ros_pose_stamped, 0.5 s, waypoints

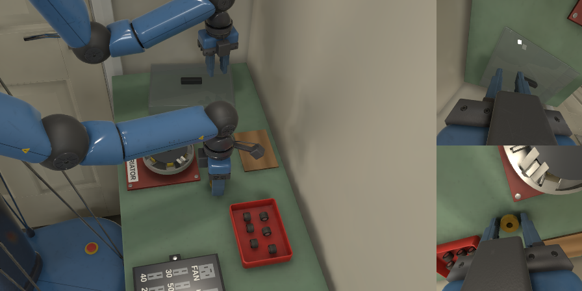R 530 95 15, 0 0 -100, -23 97 0, 46. L 479 399 110, 0 0 -100, -86 -50 0, 28. Base. Camera 603 -538 908, -7 64 -76, 99 16 3
right_pose: {position: {x: 0.5303, y: 0.0951, z: 0.0153}, orientation: {x: -0.118, y: 0.993, z: 0.000, w: 0.000}}
right_gripper: {position: 0.0464}
left_pose: {position: {x: 0.4789, y: 0.3989, z: 0.1102}, orientation: {x: 0.867, y: -0.499, z: 0.000, w: 0.000}}
left_gripper: {position: 0.0280}
base: {forward: 0.0000, left: 0.0000, turn_left: 0.000}

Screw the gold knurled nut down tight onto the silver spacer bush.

right_pose: {position: {x: 0.5295, y: 0.0954, z: 0.0225}, orientation: {x: -0.119, y: 0.993, z: 0.000, w: 0.000}}
right_gripper: {position: 0.0245}
left_pose: {position: {x: 0.4788, y: 0.3988, z: 0.1102}, orientation: {x: 0.867, y: -0.499, z: 0.000, w: 0.000}}
base: {forward: 0.0000, left: -0.0001, turn_left: 0.000}
